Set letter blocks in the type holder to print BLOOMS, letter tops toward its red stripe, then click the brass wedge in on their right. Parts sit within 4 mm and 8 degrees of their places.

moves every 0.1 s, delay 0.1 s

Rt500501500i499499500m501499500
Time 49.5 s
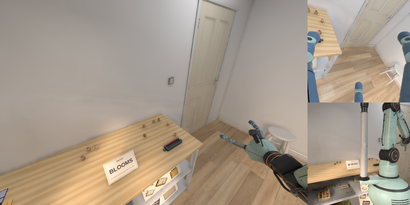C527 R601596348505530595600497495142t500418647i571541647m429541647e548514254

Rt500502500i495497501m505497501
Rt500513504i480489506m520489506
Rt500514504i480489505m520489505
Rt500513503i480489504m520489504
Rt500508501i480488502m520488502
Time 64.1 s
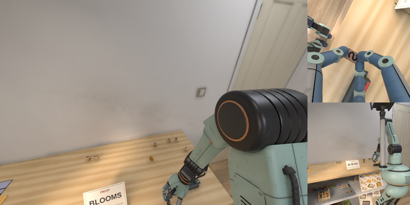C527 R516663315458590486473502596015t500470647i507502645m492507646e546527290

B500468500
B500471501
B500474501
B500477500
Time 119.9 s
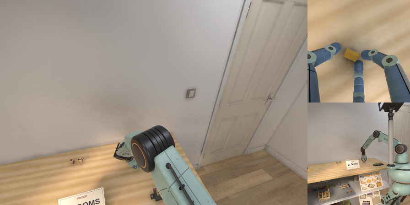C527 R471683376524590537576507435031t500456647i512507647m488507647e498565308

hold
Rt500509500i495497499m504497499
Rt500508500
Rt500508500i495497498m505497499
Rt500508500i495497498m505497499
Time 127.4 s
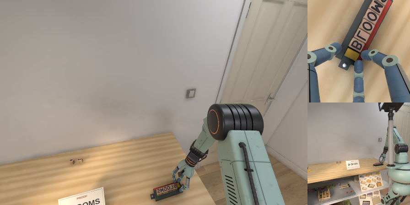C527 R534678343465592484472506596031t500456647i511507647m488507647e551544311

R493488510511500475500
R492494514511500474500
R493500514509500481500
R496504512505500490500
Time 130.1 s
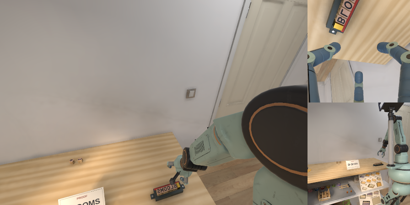C527 R533649343493591542474458587074t500455647i539523647m461523647e544518271

hold
hold
hold
hold
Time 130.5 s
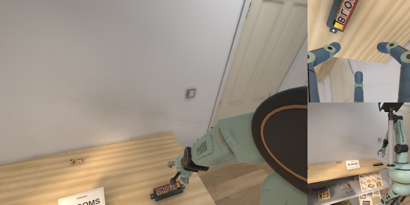C527 R533648343493591542474458587074t500455647i539523647m461523647e544518270

hold
hold
hold
hold
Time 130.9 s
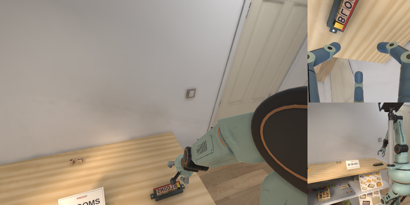C527 R533648343493591542474458587074t500455647i539523647m461523647e544518270

hold
hold
hold
hold
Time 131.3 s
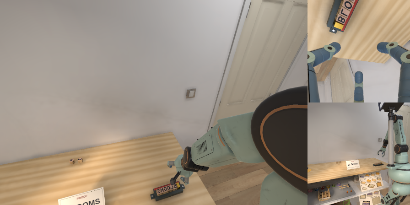C527 R533648343493591542474458587074t500455647i539523647m461523647e544518270

done
